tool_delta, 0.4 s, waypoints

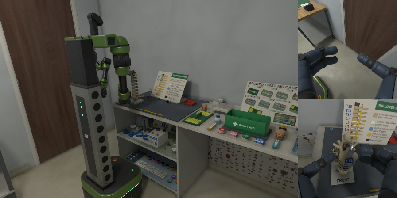R -188 405 1997, 66 55 51, 70 -19 -69, 46, tips 0 -32 130, 12 31 131, -12 31 131. L -637 388 2160, -85 52 2, 7 8 99, 38, tips 0 29 130, 12 -27 131, -12 -27 131. Base. Camera 1507, -2 32 95, 100 6 0

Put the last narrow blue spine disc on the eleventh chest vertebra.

R533532458497503509500t500499500i500500500m500501500 L500499500500500500499t500500500i500500500m500500500 B499500500
